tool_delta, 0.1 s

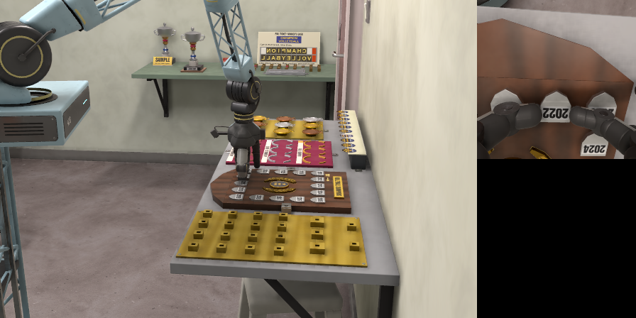R 16 628 1797, 1 100 4, 12 -5 99, 30, tips 0 -29 158, 30 102 172, 0 25 161, -30 102 172. Base. Camera 651, 0 30 95, 100 0 0

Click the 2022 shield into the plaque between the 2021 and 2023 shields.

R500500500500500500504t500498500i500513492m500502500r500512492 B500500500
